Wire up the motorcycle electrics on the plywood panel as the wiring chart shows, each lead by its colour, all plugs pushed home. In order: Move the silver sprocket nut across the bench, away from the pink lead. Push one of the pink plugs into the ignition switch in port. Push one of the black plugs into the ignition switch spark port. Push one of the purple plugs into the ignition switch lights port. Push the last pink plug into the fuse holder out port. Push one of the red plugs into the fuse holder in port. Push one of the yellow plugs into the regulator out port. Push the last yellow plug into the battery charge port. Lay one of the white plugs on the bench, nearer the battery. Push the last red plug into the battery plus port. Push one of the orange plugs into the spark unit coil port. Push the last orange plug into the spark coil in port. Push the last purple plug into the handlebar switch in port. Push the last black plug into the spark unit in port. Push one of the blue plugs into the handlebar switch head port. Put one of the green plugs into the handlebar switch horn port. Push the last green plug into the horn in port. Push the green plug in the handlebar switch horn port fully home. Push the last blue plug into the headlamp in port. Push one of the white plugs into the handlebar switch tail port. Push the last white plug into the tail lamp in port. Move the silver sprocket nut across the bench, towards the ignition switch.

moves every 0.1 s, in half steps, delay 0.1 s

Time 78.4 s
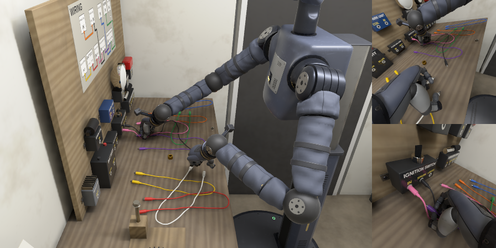C531 R453700547467594490469499595000t518538606i518563607m506543574r490540566l479539560e537641578 L523687482522594526576500435015t517475607i517432608m506457574r490460566l479461559e581652392

hold
Rt500501500
Rt500498499i500499500
Rt501503497i501494498m500500497r500500498l500500498
Rt501507495i502490496r500500497l501500497
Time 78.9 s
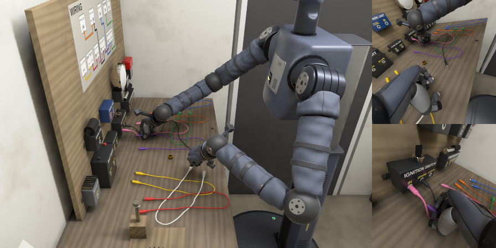C531 R453700547467594490469499595000t518538605i518563607m506543574r490540566l478539559e537642578 L523687482522594526576500435015t517475607i517432608m506457574r490460566l479461559e581652392

Rt501508495m500500497r500500497
Ri501491496m500500497r500500497l501501497
Rm500500497r500500497
Rt501508495m500500497r500500497l500500498
R503504499m500500497r500500497l500500498
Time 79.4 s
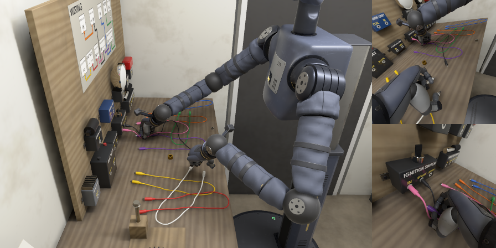C531 R452700547467594490469499595000t518539605i519561606m506543568r490540561l479540555e537642578 L522687482522594526576500435015t517475607i517432608m506457574r490460566l479461559e581652392

R503498499m500500497l500500498
R503492499m500500497r500501497l500501498
R503486499
R500480500m500501498l500501498
R499472502t501509495m500501498r499501499
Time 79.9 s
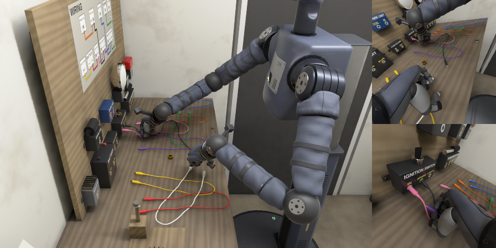C531 R453697546468594490469500595000t518539605i518561606m506544564r490541557l478541552e537641579 L522687482522594526576500435015t517475607i517432608m506457574r490460566l479461559e581652392

R500470500
R500480500
Ri501491496r500502499l500501500
hold
hold
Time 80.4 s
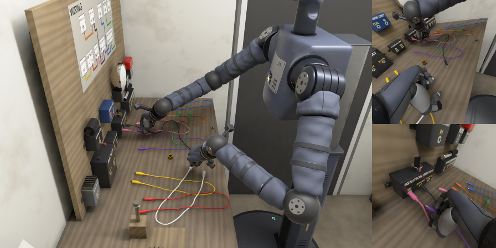C531 R453693546468594490469500595000t517539605i518561607m506544563r490543556l478542551e537640580 L522687482522594526576500435015t517475607i517432608m506457574r490460566l479461559e581652392

hold
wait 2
R499490502
R501480507
R501470522499506502500
R501464538498512504500
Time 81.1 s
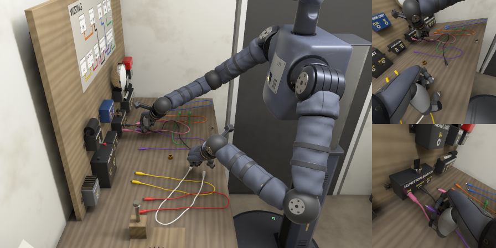C531 R453690548467594490470500595000t517539605i518561607m506544563r490543556l478542551e537639582 L522687481522594526576500435015t517475607i517432608m506457574r490460566l479461559e581652392

R500472548498518505500e502488525
R497488556499524506500e503490519
R489502554499526506500
R483512552499526506500
R481516538499522506500
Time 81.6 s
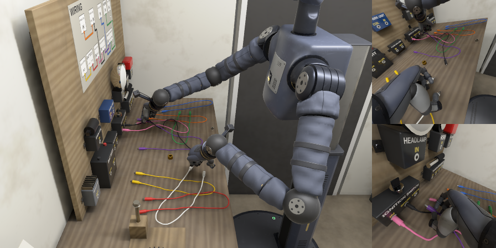C531 R451686562461592496490500599000t517539605i518561607m506544563r490543556l478542551e538638585 L522687482522594526576500435015t517475607i517432608m506457574r490460566l479461559e581652392

R479514521500516504500
R482510512501508503500
R484508506
R488506501
R492502499
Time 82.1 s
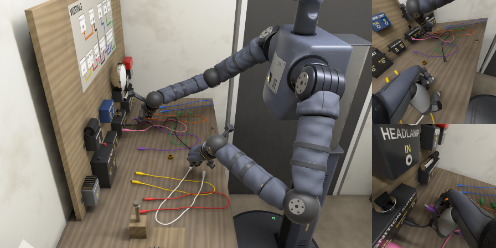C531 R446690567458591500500500600000t517539605i518561607m506544563r490543556l478542551e535638581 L522687482522594526576500435015t517475607i517432608m506457574r490460566l479461559e581652392

R494500499
hold
hold
hold
hold
R494504499502496501500
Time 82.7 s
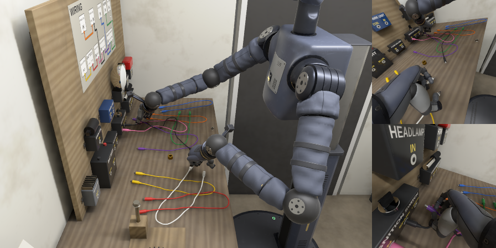C531 R445690566458591500499500600000t517539605i518561607m506544563r490543556l478542551e535637581 L522687482522594526576500435015t517475607i517432608m506457574r490460566l479461559e581652392

R486510498502492501500
R481510498502488501500
R481510498503488499500
R485506500
R487502499
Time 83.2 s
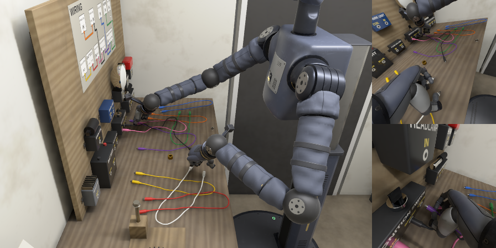C531 R440692566458591498491498600000t517539605i518561607m506544563r490543556l478542551e533637579 L522687482522594526576500435015t517475607i517432608m506457574r490460566l479461559e581652392

R489500500
R491500500
R494500499
R494498499
R496496500
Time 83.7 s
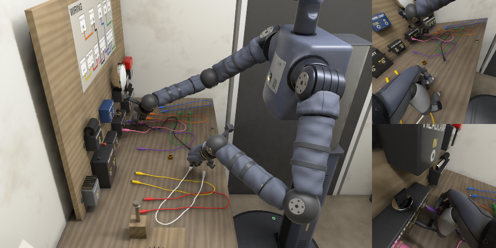C531 R438692566458591498491498600000t517539605i518561607m506544563r490543556l478542551e532636577 L523687482522594526576500435015t517475607i517432608m506457574r490460566l479461559e581652392

R496492500
R496490500
R496490500
hold
R496496498
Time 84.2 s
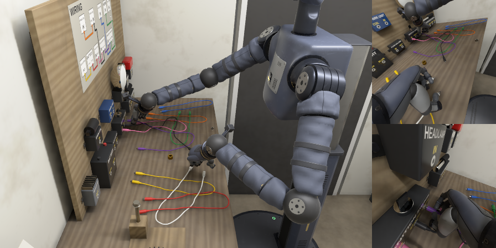C531 R438691566458591499492498600000t517539605i518561607m506544563r490543556l478542551e532636577 L523687482522594526576500435015t517475607i517432608m506457574r490460566l479461559e581652392

hold
R496498498
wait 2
R497498497t503515491i503486492
R495496496t504518489i504483490
R489496495m500501500
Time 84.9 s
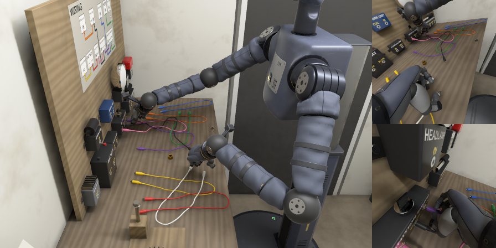C531 R438690566458591499492498600000t517539605i519561607m506544563r490543556l478542551e532636577 L523687482522594526576500435015t517475607i517432608m506457574r490460566l479461559e581652392

R485494495i504482489
R480494495
R477494496
R476494496
R476496496
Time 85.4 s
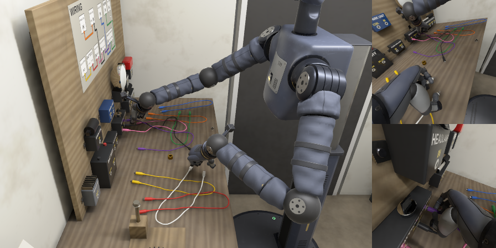C531 R437690566458591499492498600000t515540605i518561607m506545563r490543556l478542551e530635575 L523687482522594526576500435015t517475607i517432608m506457574r490460566l479461559e581652392

R477496496
R480496495
R488496497
R495496496
R503498497e503498512
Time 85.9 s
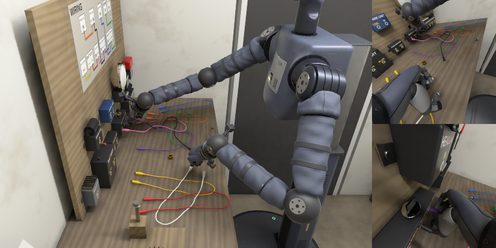C531 R435690566458591499492498600000t514540605i518561607m506545563r490543556l478542551e530634574 L523687482522594526576500435015t517475607i517432608m506457574r490460566l479461559e581652392

R508500497
R509500495500498500500
R510498498
R508498497
hold
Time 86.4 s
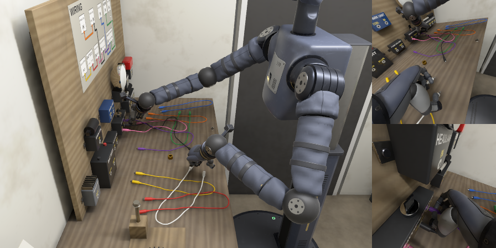C531 R436690566458591498491498600000t518540605i518561608m506545563r490543556l478542551e530634576 L522687482522594526576500435015t517475607i517432608m506457574r490460566l479461559e581652392

hold
Rt501509495i502490495
R507498499t499500500i500499500
Rt500498500i500501500
Rt500497500i500503500
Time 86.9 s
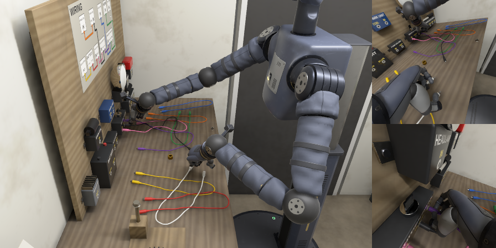C531 R436690565458591498491498600000t517539606i518562608m506545563r490543556l478542551e531635576 L522687482522594526576500435015t517475607i517432608m506457574r490460566l479461559e581652392

Rt500497499i500503499
Rt500498500
Rt500495501i500499500m500499505r500498504l501498503
Rt500495501m500498507r500499503l500499503
Rt500495502m500499506
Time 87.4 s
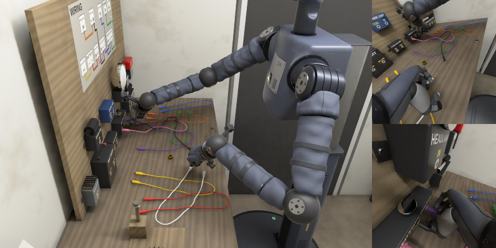C531 R437690566458591498491498600004t517535606i518564608m506544566r490542558l478541553e531635577 L522687482522594526576500435015t517475607i517432608m506457574r490460566l479461559e581652392

R501500498t500496501m500500503r500500502l500500502
R504502500500506500500
R510502502500516500500r500500502
R514502502500516500500t500498500r500500502l500500501
R515502505
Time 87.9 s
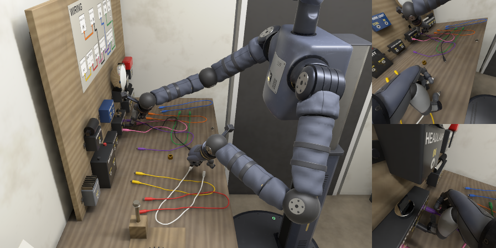C531 R439690566458591501499498600008t518531606i518563608m506544570r490542561l478541556e531635575 L522687482522594526576500435015t517475607i517432608m506457574r490460566l479461559e581652392

R513502506r500499501
R505500502500502500500l501499501
Rt500501500m500500502r500499501l501499502
R500500500m500500503r500500502l501499502
Rt500505500i500495500m500500503r500499503l500499503
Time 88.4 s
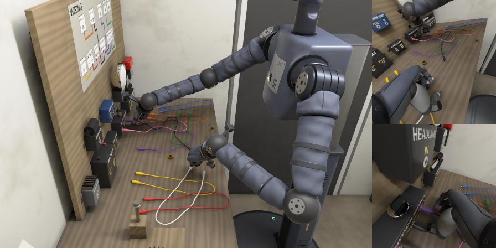C531 R440690567458591502501498600008t518530606i518563608m506544572r490541563l479540558e532636576 L522687481522594526576500435015t517475607i517432608m506457574r490460566l479461559e581652392

Rm500500502
Rt500504500i501495500l500500501
Ri501495500
Ri501495500
Rt500497500i500495500
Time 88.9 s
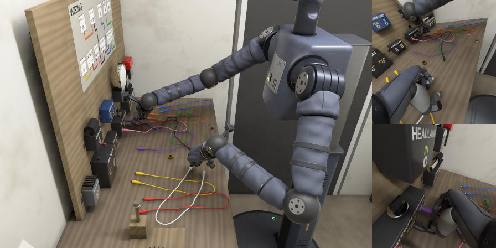C531 R440690567458591502501498600000t517535607i519555608m506544574r490540566l478539560e532636576 L522687482522594526576500435015t517475607i517432608m506457574r490460566l479461559e581652392

Rt500499499i500499499
Rt501506497i501495496m500500498r500501499l501500498
Rt502514493i503489492m500500497r500500497l501500497
Rt502515492i503487492m500500497r500500497
Rm500500497r500500497l501500497
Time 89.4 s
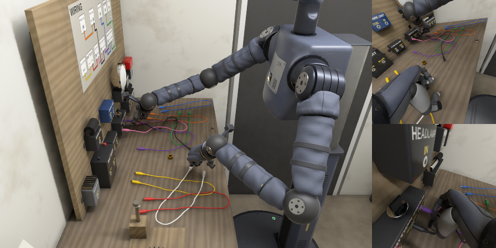C531 R440690567458591502501498600000t518536606i519553607m507544571r490540563l479539557e532636576 L522687482522594526576500435015t517475607i517432608m506457574r490460566l479461559e581652392

Rt502515492m500500497r500500497
Ri503486491m500500497r500500497l500500498
Rt502516491m500500497r500500497l500500498
R496500498
R494500499i503485490m500500497r500501498l500501498
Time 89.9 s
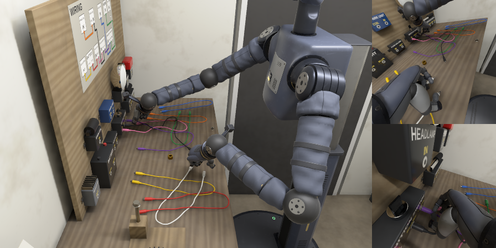C531 R440690567458591502501498600000t517537606i519553608m507544567r490540559l479539553e532636576 L523687482522594526576500435015t517475607i517432608m506457574r490460566l479461559e581652392

R490498498
R484496497
R479496497m500501498r499501499l500501499
R477496498
R477496496
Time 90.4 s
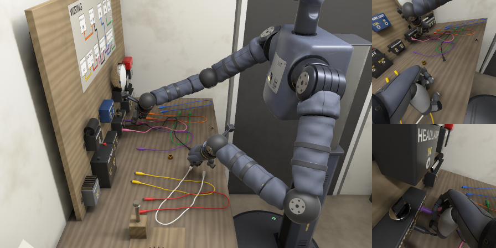C531 R439690567458591503501498600000t516537606i519553608m507545563r490541557l478541552e530635574 L523687482522594526576500435015t517475607i517432608m506457574r490460566l479461559e581652392

R473494497t504516491r500501499l500501499
R473496497
R471496496
R476498496
R482500496
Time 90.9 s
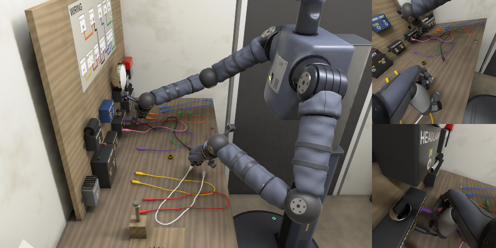C531 R439690567458591503501498600000t516537606i519553609m507545563r490542556l478542551e530635574 L523687482522594526576500435015t517475607i517432608m506457574r490460566l479461559e581652392

R488502497
R495502496
R499502497
hold
hold
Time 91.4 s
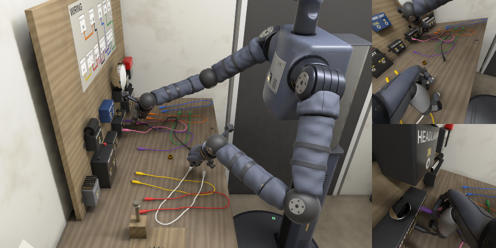C531 R439690567458591502501498600000t516537606i519553609m507545563r490542556l478542551e531636575 L522687481522594526576500435015t517475607i517432608m506457574r490460566l479461559e581652392

hold
R496502498t503514491i503486490m500500501r500501500l500500501
Rt502506496i501496495m500499505r500499502
R497500497t502496500i499508498m500498508r500499505l501498504
Rt502492500i499512499m500499505r500498509l501497507
Rt501490502i498512501r500499507
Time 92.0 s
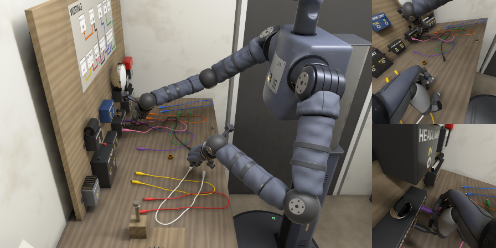C531 R439690567458591502501498600003t518534606i518560607m507543570r490541562l479540555e531636575 L522687481522594526576500435015t517475607i517432608m506457574r490460566l479461559e581652392

Rt500495501i499506501m499500505l500499504
Rt500497500i500501500
Ri500499500r500500501
Rt499499500
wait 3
R504496500
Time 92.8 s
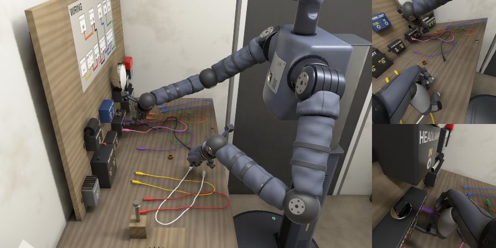C531 R439690567458591502501498600010t517529606i517566608m506543574r490540566l478539559e531636575 L522687482522594526576500435015t517475607i517432608m506457574r490460566l479461559e581652392

R512488499
R522478501e509498528
R534470502
R549466502500498500500
R568466504500496500500
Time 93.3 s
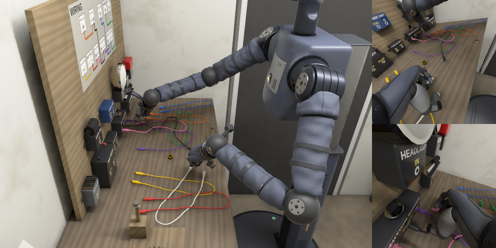C531 R447684567458591502500498600011t517528606i517566608m506543574r490540566l478539559e535636584 L522687482522594526576500435015t517475607i517432608m506457574r490460566l479461559e581652392

R581466510500492500500
R584468518500486500500e559494579
R566484529498480499500
R534512542498474499500
R501532538498474499500
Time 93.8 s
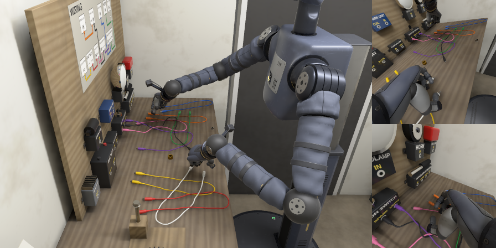C531 R464679573458590495484499599011t517528606i517566608m506543574r490540566l478539559e550635603 L523687482522594526576500435015t517475607i517432608m506457574r490460566l479461559e581652392

R475538522498482499500
R465536509498490499500
R471526502500494500500
R484514502
R495504502
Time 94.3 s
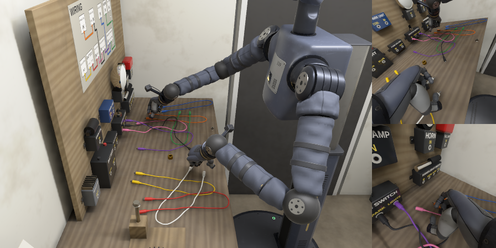C531 R458687576459591490474499597011t517528606i517566608m506543574r490540566l478539559e550635603 L522687481522594526576500435015t517475607i517432608m506457574r490460566l479461559e581652392

hold
hold
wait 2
R481504503499502502500
R463510505498506505500
R452526505497512512500e475510467
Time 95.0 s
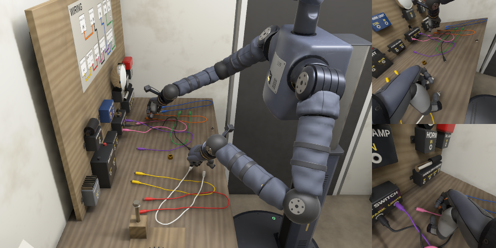C531 R455688576458590490476500597011t517528606i517566608m506543574r490540566l478539559e548636600 L523687482522594526576500435015t517475607i517432608m506457574r490460566l479461559e581652392

R452544505495516515500e477516459
R470546504497512512500e485516465
R490538502
R500526500
R503520499
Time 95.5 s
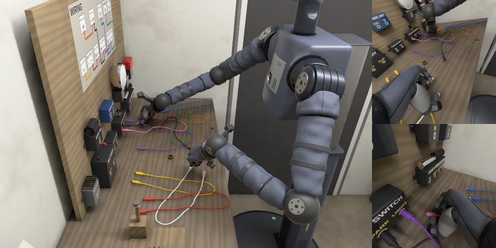C531 R446697577450586492484501599011t517528606i517566608m506543574r490540566l478539559e544639593 L522687481522594526576500435015t517475607i517432608m506457574r490460566l479461559e581652392

R500514500
R500510500
R500504500
hold
Rt500504500i500496500
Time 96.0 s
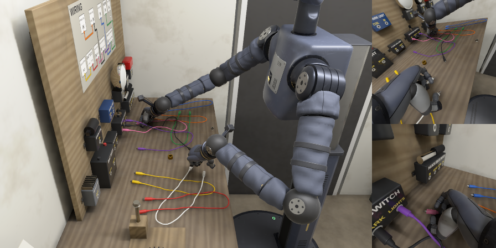C531 R447700577449586492484500599011t517528606i517566608m506543574r490540566l478539559e544640592 L523687481522594526576500435015t517475607i517432608m506457574r490460566l479461559e581652392

Rt500505500i500495500
hold
Ri501495500
Ri501495500
Rt500502500i501495500
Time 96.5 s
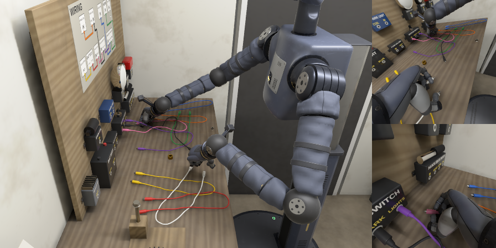C531 R447700577450586492484500599003t517533606i518560608m506543574r490540566l478539559e544640591 L523687482522594526576500435015t517475607i517432608m506457574r490460566l479461559e581652392

Rt500503500i500499500
Rt500503499i500496498m500501499r500500499
Rt501507496i501491495m500500497r500500497l501501498
R500504500t501511494i502487493
Rt501511494m500500497r500500497l501501497
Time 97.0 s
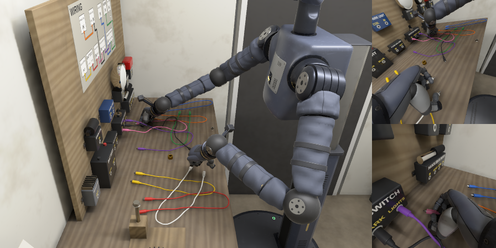C531 R446700577450586492484500599000t518535606i519556607m506543572r490540564l479539558e544640592 L522687482522594526576500435015t517475607i517432608m506457574r490460566l479461559e581652392

Rm500500497r500500497
Rm500500497r500500497l500500498
Rt501511494m500500497r500500497l500500498
hold
R501496498m500500497r500501497l500501498
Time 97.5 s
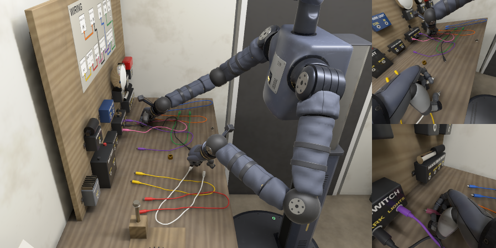C531 R447700577450586492484500599000t518535606i519556607m506543568r490540560l479540555e545640592 L522687482522594526576500435015t517475607i517432608m506457574r490460566l479461559e581652392

R501490498
R500482500t501510495i502490495m500500497r500501498l500501498
R499476502t500506497i501493497m500501498r500501498l500501498
R499472502t500505498i501494498m500501498
R500472500t500505497m500501499r499501499
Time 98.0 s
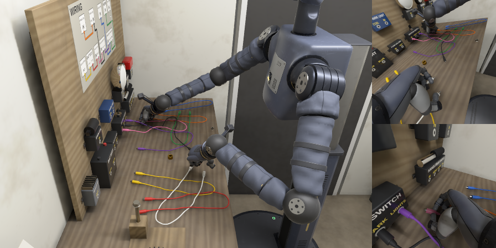C531 R447696577449586492484500599000t518535607i519556608m506544564r490542557l478542551e545639593 L522687482522594526576500435015t517475607i517432608m506457574r490460566l479461559e581652392

R500482500r499501499
hold
hold
hold
R511478496494500499500
